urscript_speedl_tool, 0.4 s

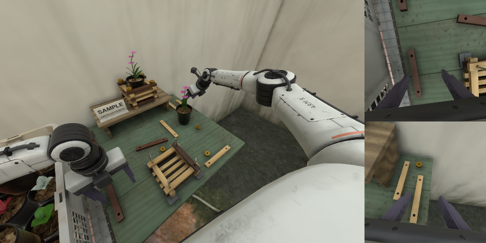R 40 445 699, -37 81 45, 77 0 64, 77. L -221 456 151, 0 100 0, 78 0 63, 89. Base. Camera 1304, 0 68 73, 100 0 0

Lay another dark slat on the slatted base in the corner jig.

speedl(in_tool([0.000, 0.000, 0.000, 0.00, 0.00, 0.00]), a=5) # right
rq_move(102) # right
speedl(in_tool([0.007, -0.001, 0.074, 0.00, 0.00, -0.02]), a=5) # left
rq_move(77) # left
set_base([0.000, 0.000, 0.000])
